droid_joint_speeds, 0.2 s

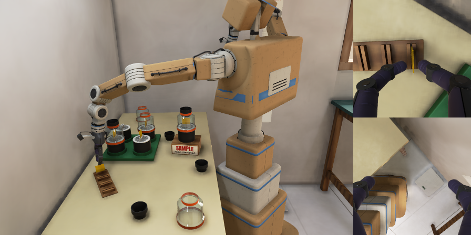R joints 137 44 -106 120 -84 20 -106, 390 -290 1126, 29 -1 -96, 0 -100 1, 107, tips 0 -62 146, 0 61 147. L joints 89 60 -124 49 -57 15 -110, 370 656 832, 4 13 -99, 96 -27 0, 15, tips 0 17 146, 0 -15 147. Torso joints 520. Base. Camera -622 1067 1431, 69 -62 -37, -68 -73 -4

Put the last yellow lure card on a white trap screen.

[0.00, 0.00, 0.00, 0.00, 0.00, 0.00, 0.00, 0.15, 0.000, 0.000, 0.000, 0.000, 0.000, 0.000, 0.00, 0.01, 0.01, 0.03, 0.00, -0.02, 0.01, 0.88, 0.000, 0.000, 0.000, 0.000, 0.000, 0.000, 0.000, 0.000, 0.000, 0.00]
